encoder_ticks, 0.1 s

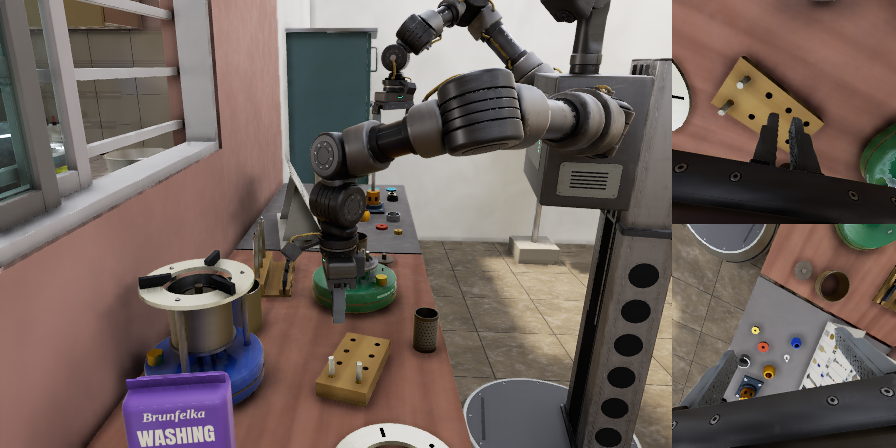R joints 140 11 -131 104 -50 41 -142, 500 -133 352, 0 0 -100, 62 78 0, 110. L joints 106 59 -125 91 -69 8 -37, 495 502 117, 0 -1 -100, 37 -93 1, 14. Torso joints 661. Base. Camera 300 1251 542, 24 -92 -31, -97 -26 0
3644,2173,554,3235,1483,2511,434,110,3257,2719,627,3087,1264,2143,1628,14,661,0,0,2048

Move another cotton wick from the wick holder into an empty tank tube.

3645,2173,553,3233,1483,2512,433,110,3250,2743,607,3009,1277,2163,1623,14,661,0,0,2048
